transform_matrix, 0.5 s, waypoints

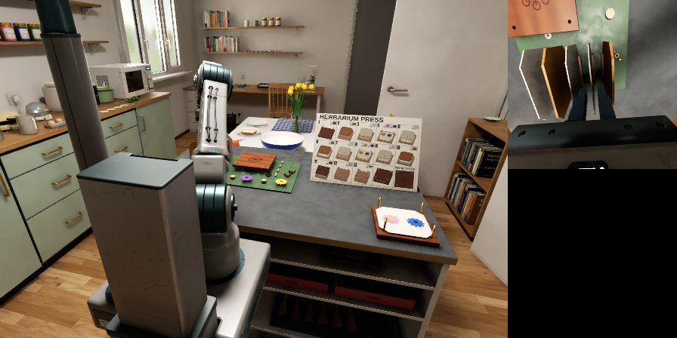R 643 267 181, 0 0 -100, -100 1 0, 16. Base. Camera -451 -258 560, 87 25 -42, 27 -96 -1
matrix: -0.012 -1.000 -0.003 0.643 -1.000 0.012 0.002 0.267 -0.002 0.003 -1.000 0.181; gripper: 0.016
base: 0.000 0.000 0.000

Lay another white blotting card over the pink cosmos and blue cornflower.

matrix: -0.013 -1.000 -0.001 0.643 -1.000 0.013 0.003 0.269 -0.003 0.001 -1.000 0.159
